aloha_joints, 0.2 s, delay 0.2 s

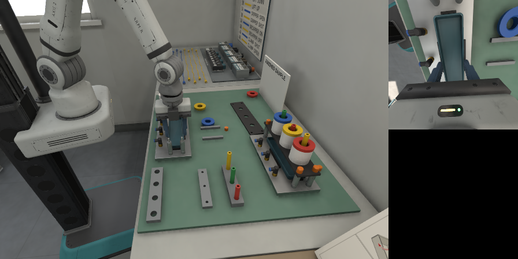R joints 37 26 129 0 25 -112, 381 -239 862, 0 0 -100, 97 -25 0, 51. Torso joints 488. Base. Camera 260 -814 1302, 25 76 -59, 94 -33 -3
[0.643, 0.446, 2.251, 0.005, 0.444, -1.962, 0.46, 0.488, 0.000, 0.000, 0.000]

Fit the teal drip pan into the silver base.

[0.650, 0.442, 2.270, 0.007, 0.430, -1.971, 0.44, 0.488, 0.000, 0.000, 0.000]
